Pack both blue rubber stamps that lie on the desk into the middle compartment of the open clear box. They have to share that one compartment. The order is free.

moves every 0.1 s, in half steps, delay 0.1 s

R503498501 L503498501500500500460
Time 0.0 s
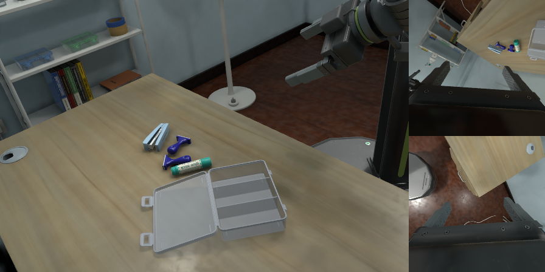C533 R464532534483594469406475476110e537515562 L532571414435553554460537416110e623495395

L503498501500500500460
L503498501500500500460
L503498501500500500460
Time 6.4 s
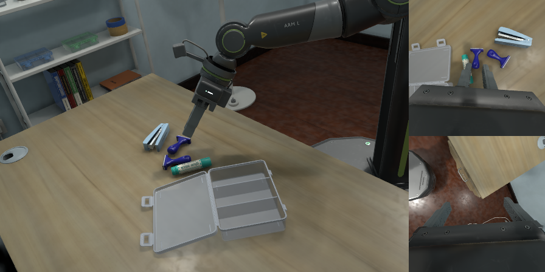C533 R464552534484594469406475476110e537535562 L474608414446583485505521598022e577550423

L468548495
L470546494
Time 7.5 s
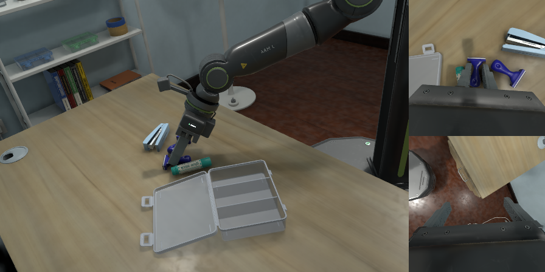C533 R464552534484594469406475476110e537535562 L464622412446583485505521598022e562550429

hold
L503498501500500500497
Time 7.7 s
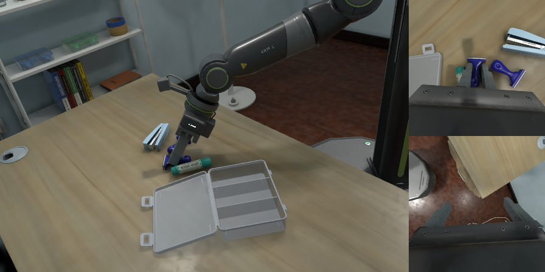C533 R464552534484594469406475476110e537535562 L464622412446583485505521598019e562550429

hold
L503498501500500500497
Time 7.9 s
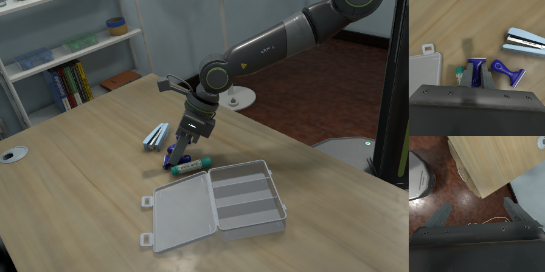C533 R464552534484594469406475476110e537535562 L464622412446583486505520598016e562550429

hold
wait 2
L503490501
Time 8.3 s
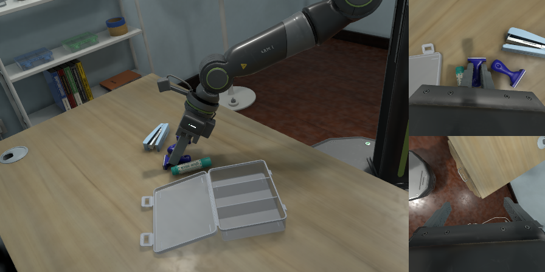C533 R464552534484594469406475476110e537535562 L464622412446583486505520598015e562550429

L503480501
L504462499
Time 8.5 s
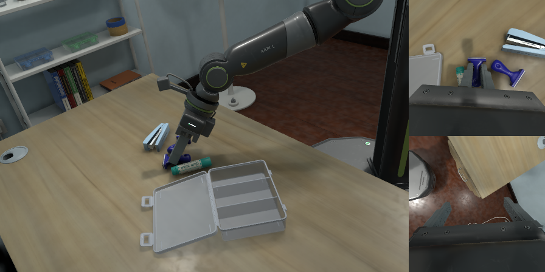C533 R464552534484594469406475476110e537535562 L464621412446583486505520598015e562550429

L508448493
L523440475501502502500
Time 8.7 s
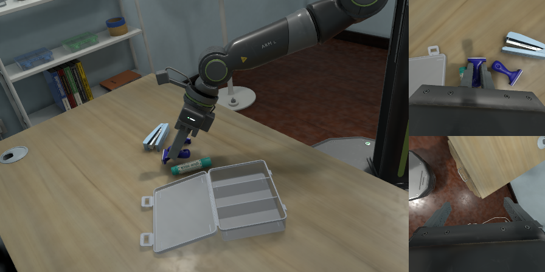C533 R464552534484594469406475476110e537535562 L465617411446583485505521598015e564550428

L540442453500504500500
L552454438500506500500
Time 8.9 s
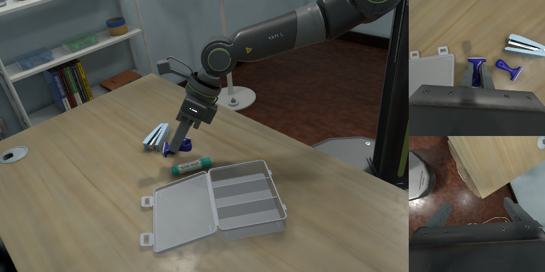C533 R464552534484594469406475476110e537535562 L469609406446583486507521598015e570547419

L558468430501508502500
L561480427501508502500
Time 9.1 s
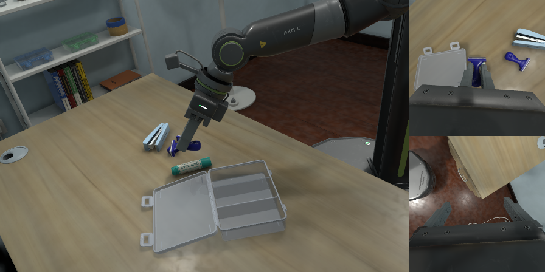C533 R464552534484594469406475476110e537535562 L474606400446583487509520598015e573545415

L561490427498508501500
L561500427498508501500
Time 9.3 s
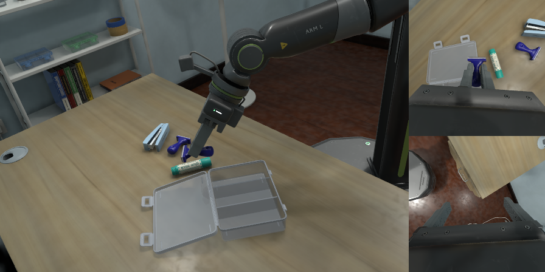C533 R464552534484594469406475476110e537535562 L482604390445583489513521597015e582538405

L559506427500506500500
L553514436500504500500
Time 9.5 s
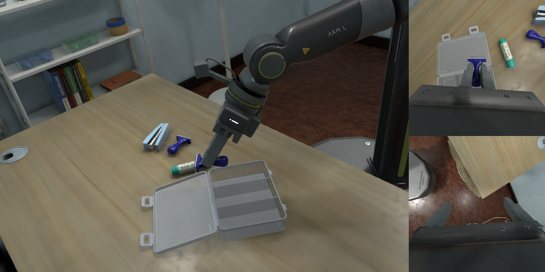C533 R464552534484594469406475476110e537535562 L488605381445583491515521597015e586534401

L542522451
L526520471498502501500
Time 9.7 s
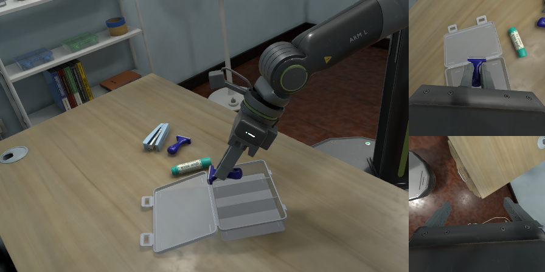C533 R464552534484594469406475476110e537535562 L492607376445583491516521597015e587533400

L513514489
L506508500500500500500
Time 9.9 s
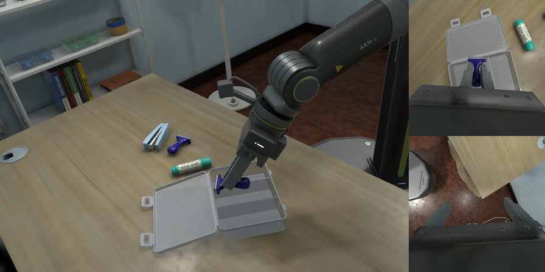C533 R464552534484594469406475476110e537535562 L494610374444583491517521596015e588533400

hold
hold
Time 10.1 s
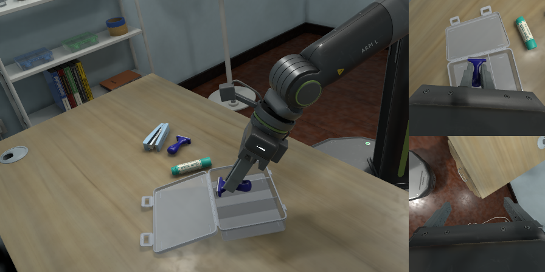C533 R464552534484594469406475476110e537535562 L494610374444583492517521596015e588533400

hold
L501502504500494500500
L501506504500490500500
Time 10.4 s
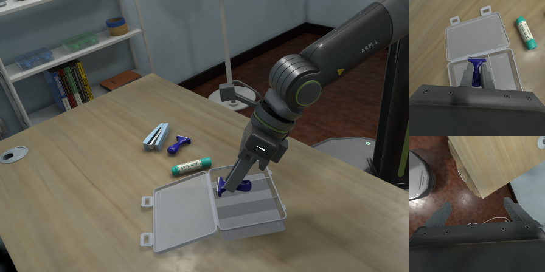C533 R464552534484594469406475476110e537535562 L494610374444583492517521596015e588533400

L502506506500486500500
L502506506500484500500
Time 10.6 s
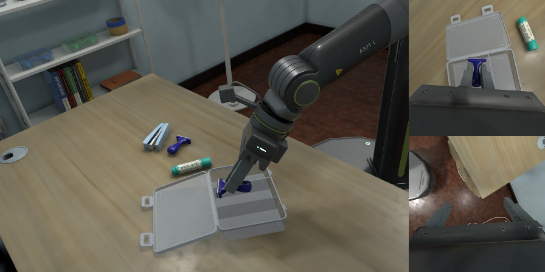C533 R464552534483594469406475476110e537535562 L494611374445583490513521597015e587534401

L502506506500488500500
L501506504500492500500
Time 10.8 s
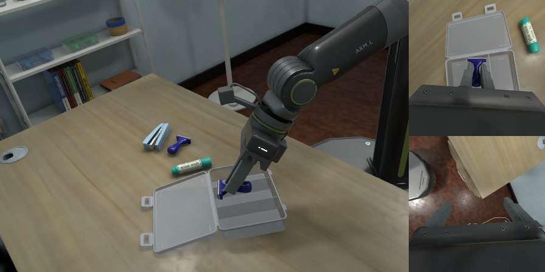C533 R464552534484594469406475476110e537535562 L494612374446583486507521598015e587535402

L501506504
L503508503
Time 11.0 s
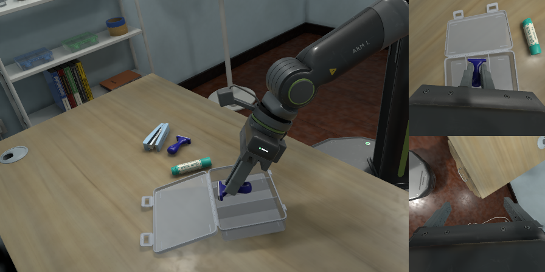C533 R464552534484594469406475476110e537535562 L494614375446583485503520598015e587536403

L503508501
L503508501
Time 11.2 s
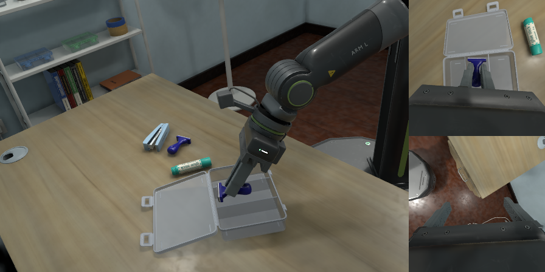C533 R464552534484594469406475476110e537535562 L494614375446583485503520598015e587537404

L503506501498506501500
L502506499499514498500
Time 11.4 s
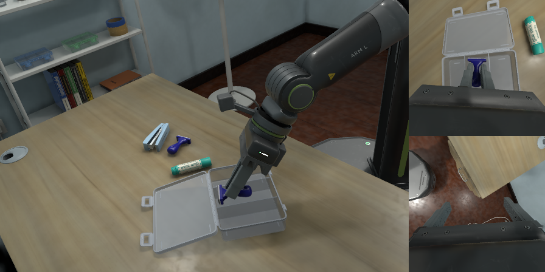C533 R464552534484594469406475476110e537535562 L494616375446583485503520598015e586537404

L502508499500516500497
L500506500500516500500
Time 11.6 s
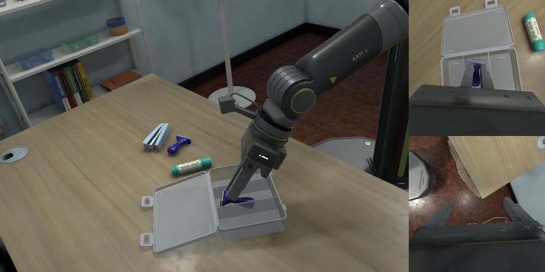C533 R464552534484594469406475476110e537535562 L494617374446583487508521597013e585537404

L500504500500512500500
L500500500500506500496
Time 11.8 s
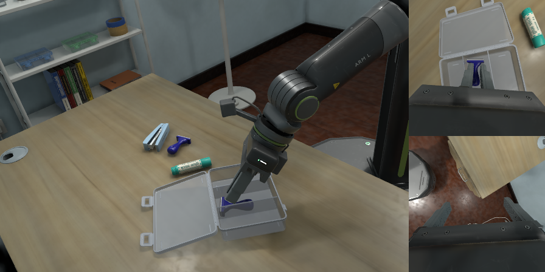C533 R464552534484594469406475476110e537535562 L494618374445583490514521597013e584537404

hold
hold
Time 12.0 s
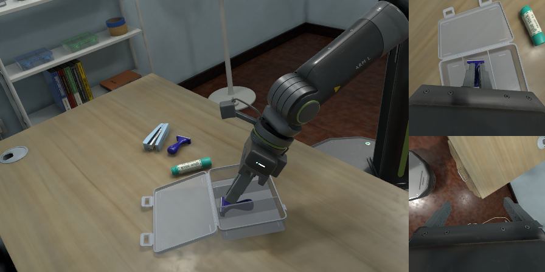C533 R464552534484594469406475476110e537535562 L494618374445583492517521596008e583537404

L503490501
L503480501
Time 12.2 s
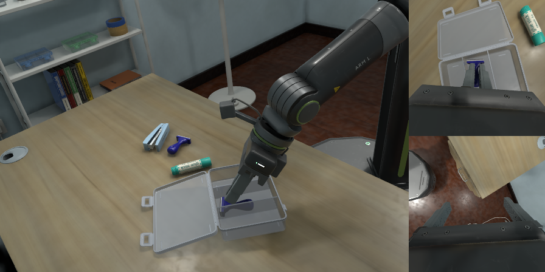C533 R464552534484594469406475476110e537535562 L494618374445583492517520596008e583537404

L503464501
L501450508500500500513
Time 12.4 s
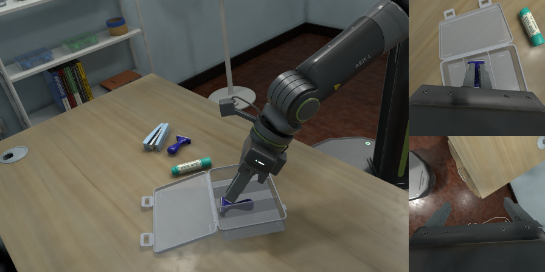C533 R464552534484594469406475476110e537535562 L494617374445583492517521596008e584536403

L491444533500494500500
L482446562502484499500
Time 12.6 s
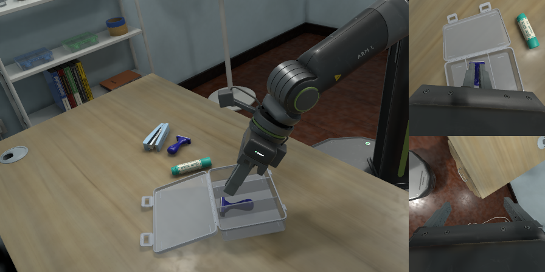C533 R464552534484594469406475476110e537535562 L494611374445583492517521596008e586534401

L473460582503468501500
L469476590503452503500
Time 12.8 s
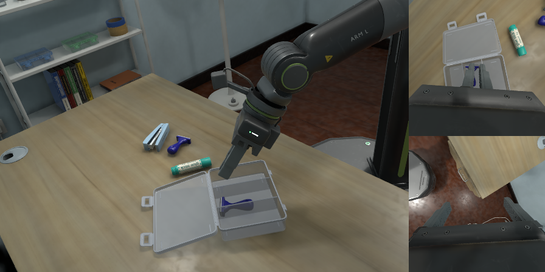C533 R464552534484594469406475476110e537535562 L492606381446583489512520597017e589533400

L464484594504442505500
L465488596504436505500
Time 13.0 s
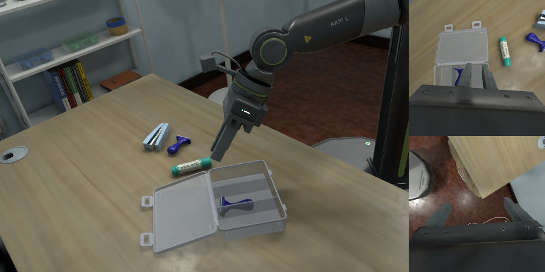C533 R464552534484594469406475476110e537535562 L488603391448583481494519598021e588539406

L465492596504432505500
L465496596502432506500
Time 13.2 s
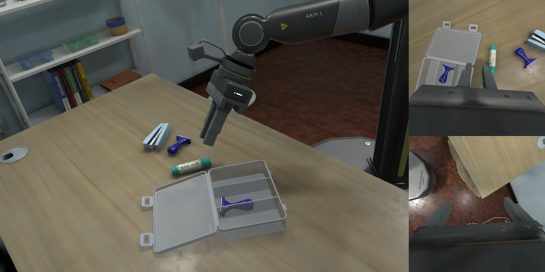C533 R464552534484594469406475476110e537535562 L483602404454583467464517592021e579550422

L465502596502432506500
L465506596501434504500
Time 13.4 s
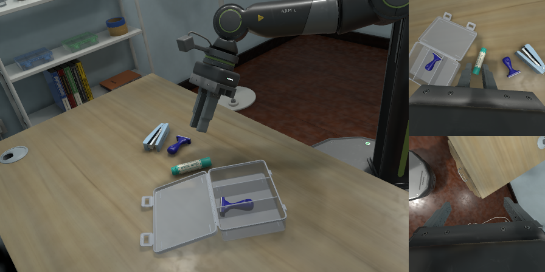C533 R464552534484594469406475476110e537535562 L480602412460582459447515583021e575553429

L464514594499448504500
L465520585499462503500
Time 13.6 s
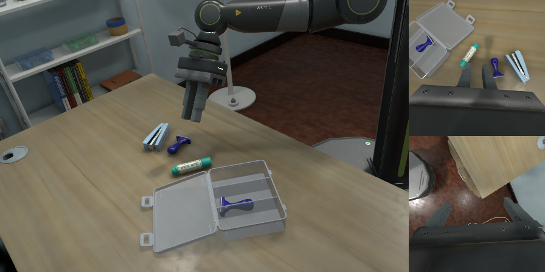C533 R464552534483594469406475476110e537535562 L476603422470582451427513567021e565556443

L476524558501478502500
L486524531
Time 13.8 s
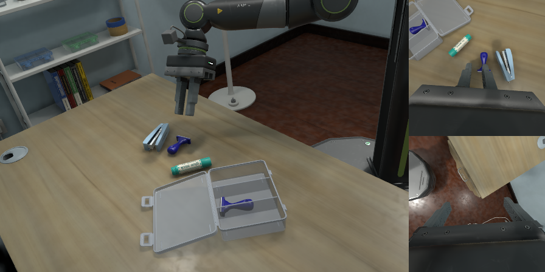C533 R464552534484594469406475476110e537535562 L471606433478581446416513553021e555555456

L495518510
hold
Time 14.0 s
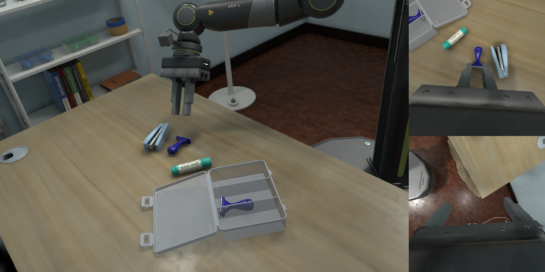C533 R464552534484594469406475476110e538535562 L469609436479581446415512552021e554555457

L503498501500500500500
hold
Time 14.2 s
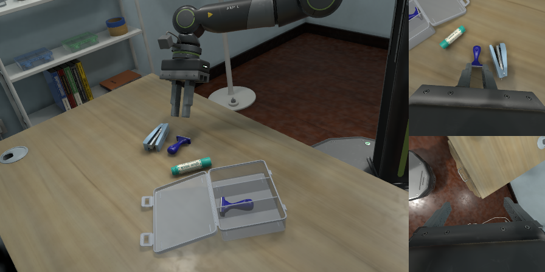C533 R464552534483594469406475476110e538535562 L469609435478581446415512552021e554555457

L503498501
L500506494
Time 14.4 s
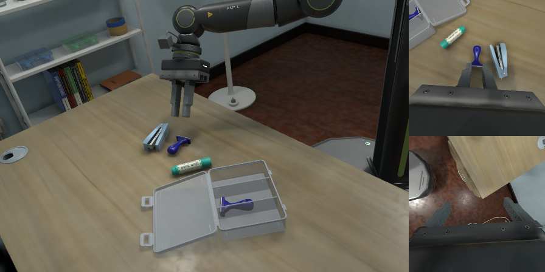C533 R464552534484594469406475476110e537535562 L469609436479581446415512552021e554555458

L497516486
L494532477
